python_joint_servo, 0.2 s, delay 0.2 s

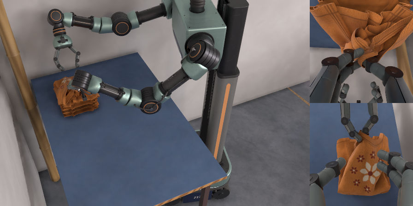R joints 70 -6 39 40 -112 3, 650 -36 209, -17 61 -78, 96 29 1, 55, tips 0 -36 145, 12 35 147, -12 36 147. L joints 38 -4 85 42 -102 -145, 623 50 150, 21 -70 -69, 96 28 0, 0, tips 0 5 146, 12 -3 147, -12 -4 148. Torso joints 647. Base. Camera 437 1337 1201, -11 -72 -68, -99 15 0
right.servo_j([1.228, -0.103, 0.679, 0.691, -1.949, 0.056])
right.gripper.move(0.055)
right.move_thumb(0.000, -0.036, 0.145)
right.move_index(0.012, 0.035, 0.147)
right.move_middle(-0.012, 0.036, 0.147)
left.servo_j([0.669, -0.065, 1.487, 0.729, -1.773, -2.525])
left.gripper.move(0.000)
left.move_thumb(0.000, 0.005, 0.146)
left.move_index(0.012, -0.003, 0.147)
left.move_middle(-0.012, -0.004, 0.148)
torso.move(0.647)
base.move(0.000, 0.000, 0.000)

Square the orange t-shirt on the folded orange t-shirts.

right.servo_j([1.157, -0.141, 0.761, 0.641, -1.935, 0.064])
right.gripper.move(0.033)
right.move_thumb(0.000, -0.025, 0.143)
right.move_index(0.012, 0.027, 0.145)
right.move_middle(-0.012, 0.027, 0.145)
left.move_thumb(0.000, -0.025, 0.126)
left.move_index(0.012, 0.021, 0.132)
left.move_middle(-0.012, 0.022, 0.133)
